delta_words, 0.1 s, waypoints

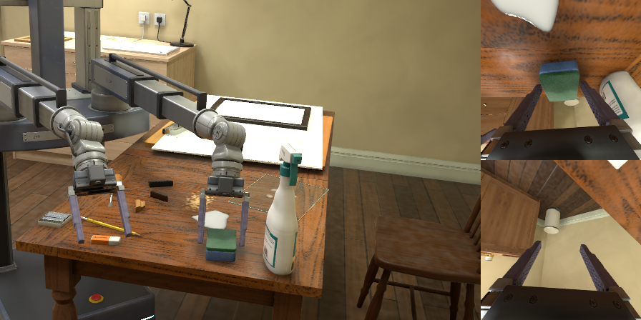R -229 515 973, 34 62 -71, 90 0 43, 80. L 1 573 1090, -1 86 -51, 100 0 0, 80. Camera 1361, 3 33 94, 100 -8 0

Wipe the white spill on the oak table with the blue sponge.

R away 1 L down 3 near 1 tipaway 1
